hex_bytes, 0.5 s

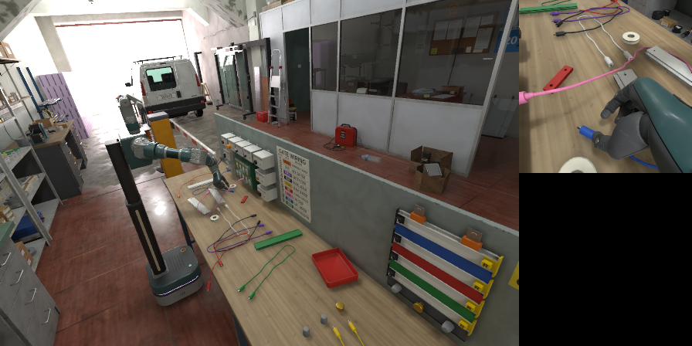R -326 856 1589, 58 81 -8, -18 4 -98, 11, tips 15 29 124, 15 66 125, 6 44 74, -10 40 66, -21 39 60. Base. Camera 1763, -5 44 90, 99 11 0

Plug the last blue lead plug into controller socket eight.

7C37A998D6CD810996DDC800800800800800800800800800800800800800800800800800800
